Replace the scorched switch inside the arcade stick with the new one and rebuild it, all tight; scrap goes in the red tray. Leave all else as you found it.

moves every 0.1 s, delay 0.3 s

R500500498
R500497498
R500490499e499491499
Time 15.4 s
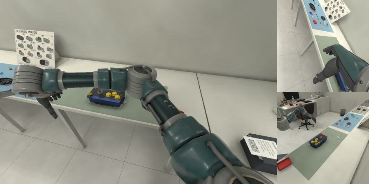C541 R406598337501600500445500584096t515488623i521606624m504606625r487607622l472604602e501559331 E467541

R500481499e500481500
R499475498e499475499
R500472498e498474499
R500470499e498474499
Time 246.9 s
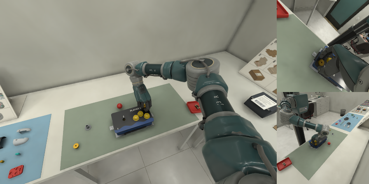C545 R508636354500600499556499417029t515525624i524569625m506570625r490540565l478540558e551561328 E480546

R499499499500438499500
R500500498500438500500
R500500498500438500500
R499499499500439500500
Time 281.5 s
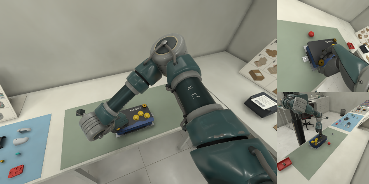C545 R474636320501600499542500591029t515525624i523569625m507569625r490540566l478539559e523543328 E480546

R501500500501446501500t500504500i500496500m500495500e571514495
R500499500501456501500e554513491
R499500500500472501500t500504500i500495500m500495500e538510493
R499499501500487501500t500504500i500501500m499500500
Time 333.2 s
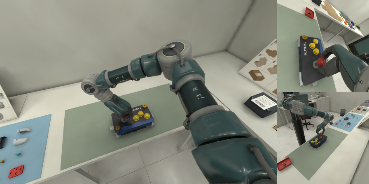C545 R480628333501600499596499471026t514526624i523568625m506567625r490542556l478542551e527548329 E480546

R500499498500515500500
R500499498500515500500
R500499498500516500500t507528490r500501500
R500499498500516500500
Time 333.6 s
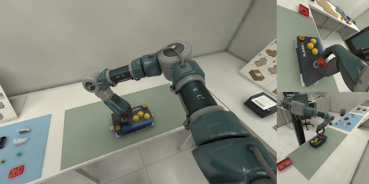C545 R480628333501600499591499458026t513527624i523568625m506567625r490542556l478542551e527549329 E480546

R500499498500516500500
R500499498501515501500
R500499498501516501500t509528490m499487495e505500501
R500499498500516500500
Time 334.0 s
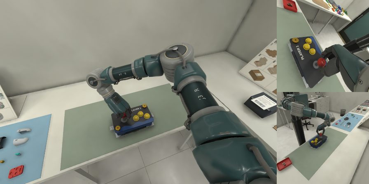C545 R480628333501600499579499439026t512527624i524567625m507567625r490543556l478542551e529551329 E480546

R499499498500515500500t511528490
R499499498500512500500
R500499498500508501500
R500499498500506500500t513528490
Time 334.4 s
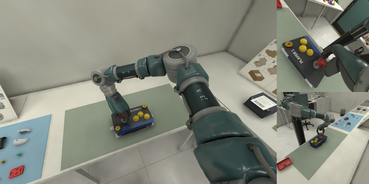C545 R480629333501600500564499423025t510527624i524567625m506568625r490543556l478542551e532552329 E480546

R500499498500506500500
R500499499500499500500t515528490
hold
hold
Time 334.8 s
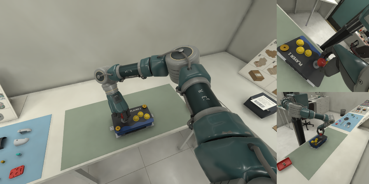C545 R480629333501600499554499416025t509527624i524566625m506568625r490543556l478542551e534552329 E480546

hold
Rt516528490
Rt512522493i498491498m499490496
Rt504507499i499497500m500496499
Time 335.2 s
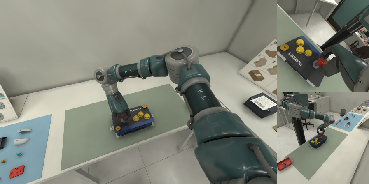C545 R480629333501600499556499417026t510527624i524567625m506568625r490543556l478542551e533552330 E480546

Rt500499500i500501500m500501500
R500500499t500499500m500501500
Rt501499500i500502500m500502500
Rt501499500i500502500m500502500
R499499499t502494500i500506500m500505500r500499501l500499501
R499496498t504492500i500507500m500506500r500498504
R499492498t504494500i500504500l501498505
